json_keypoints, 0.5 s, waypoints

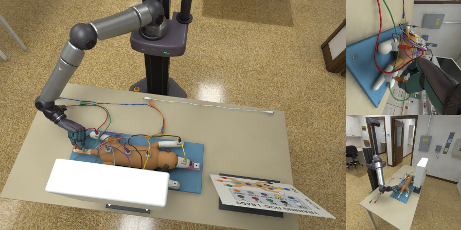R 656 -256 91, 79 18 -59, -17 98 7, 1, tips 15 35 124, 16 58 126, 7 45 63, -10 43 56, -22 42 51. Base. Camera 920 159 1079, -44 0 -90, -12 99 5
{"arm": {"points": [561.7, -277.7, 162.0, 658.1, -266.4, 90.5, 654.4, -245.4, 92.1], "thumb": [15.3, 35.1, 124.4], "index": [15.7, 58.4, 125.6], "middle": [6.5, 44.6, 63.3], "ring": [-9.8, 43.4, 56.2], "little": [-22.2, 42.0, 51.2]}, "base": [0.0, 0.0, 0.000]}

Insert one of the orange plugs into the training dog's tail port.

{"arm": {"points": [562.1, -277.5, 153.8, 658.4, -265.6, 82.5, 655.0, -246.0, 83.9], "thumb": [16.1, 46.8, 120.8], "index": [17.7, 47.1, 122.1], "middle": [6.5, 44.6, 63.5], "ring": [-9.9, 43.5, 55.6], "little": [-21.7, 41.6, 51.2]}}
